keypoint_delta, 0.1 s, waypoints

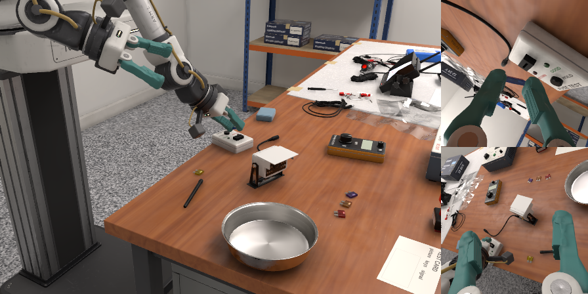R -98 186 707, 90 42 9, -7 35 -94, 72. L 32 385 932, 66 70 27, -65 34 68, 18. Camera 449, 0 43 90, 100 0 0

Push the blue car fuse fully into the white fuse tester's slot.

R500500500500500500500499500 L525472516455539454460538490
